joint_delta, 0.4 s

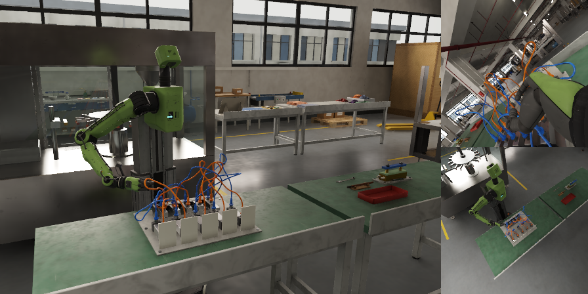R joints -47 45 105 40 110, 289 -222 1037, 31 95 -11, 95 -29 11, 11, tips 17 28 107, 17 65 108, 6 43 74, -10 40 66. Torso joints 858. Base. Camera 1766 -1035 1629, -74 62 -24, 64 77 1

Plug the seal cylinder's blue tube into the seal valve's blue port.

R486469489585492523t497484506i498518507m500500500r500500499 B500500500
